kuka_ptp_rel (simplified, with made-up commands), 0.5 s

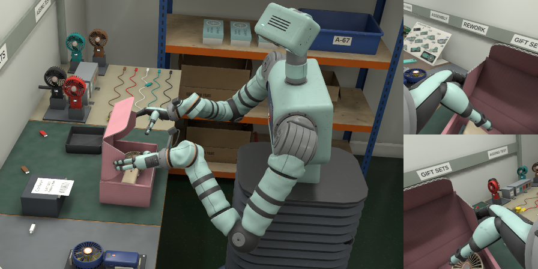R joints 28 29 -31 125 14 -83 143, 533 -100 170, 62 65 -44, 73 -69 0, 81, tips 12 -10 103, 17 89 104, 3 90 105. L joints 25 21 -26 124 12 -81 134, 533 95 170, 62 -65 -44, -72 -69 0, 81, tips 13 10 103, 18 -90 104, 3 -90 105. Torso joints 228. Base. Camera 341 1497 1162, -1 -85 -53, -100 -3 7

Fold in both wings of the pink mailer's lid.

R: PTP_REL {A1 5.99, A2 21.89, A3 1.52, A4 -3.31, A5 26.43, A6 18.42, A7 -18.30}
R: GRIP(67.2)
R: SET_thumb({thumb_x 0.2, thumb_y 12.4, thumb_z 0.7})
R: SET_index({index_x 0.5, index_y -1.9, index_z 0.4})
R: SET_middle({middle_x 0.4, middle_y -5.6, middle_z 0.0})
L: PTP_REL {A1 5.55, A2 21.13, A3 3.75, A4 -3.03, A5 29.95, A6 11.97, A7 -16.87}
L: GRIP(66.1)
L: SET_thumb({thumb_x 0.2, thumb_y -11.4, thumb_z 1.8})
L: SET_index({index_x -0.8, index_y 4.3, index_z 0.8})
L: SET_middle({middle_x -0.1, middle_y 5.4, middle_z 0.1})
SET_torso({t1 0.8})
